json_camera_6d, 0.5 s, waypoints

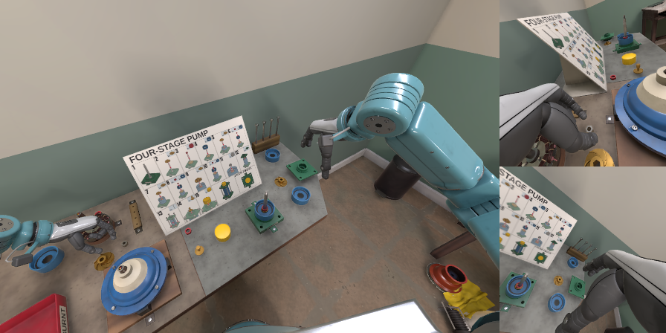R 167 -23 487, 0 70 72, -20 -70 68, 96, tips 15 -12 123, 21 106 124, 4 106 125. L -446 237 585, 31 77 56, -46 64 -62, 17, tips 15 -24 124, 15 -70 126, 6 -43 74. Base. Camera 666, 0 -70 -72
{"right": {"position": [0.167, -0.023, 0.487], "rotation": [-0.980, 0.141, -0.139, -0.198, -0.702, 0.684], "gripper": 0.096, "thumb": [0.015, -0.012, 0.123], "index": [0.021, 0.106, 0.124], "middle": [0.004, 0.106, 0.125]}, "left": {"position": [-0.446, 0.237, 0.585], "rotation": [0.832, 0.073, -0.550, -0.463, 0.638, -0.616], "gripper": 0.017, "thumb": [0.015, -0.024, 0.124], "index": [0.015, -0.070, 0.126], "middle": [0.006, -0.043, 0.074]}, "base": [0.000, 0.000, 0.000]}

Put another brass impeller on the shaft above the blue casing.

{"right": {"position": [0.167, -0.023, 0.487], "rotation": [-0.980, 0.141, -0.139, -0.198, -0.702, 0.684], "gripper": 0.096, "thumb": [0.015, -0.012, 0.123], "index": [0.021, 0.106, 0.124], "middle": [0.004, 0.106, 0.125]}, "left": {"position": [-0.496, 0.261, 0.586], "rotation": [0.831, 0.084, -0.550, -0.471, 0.632, -0.615], "gripper": 0.017, "thumb": [0.015, -0.024, 0.124], "index": [0.015, -0.070, 0.125], "middle": [0.007, -0.044, 0.074]}, "base": [0.000, 0.000, 0.000]}
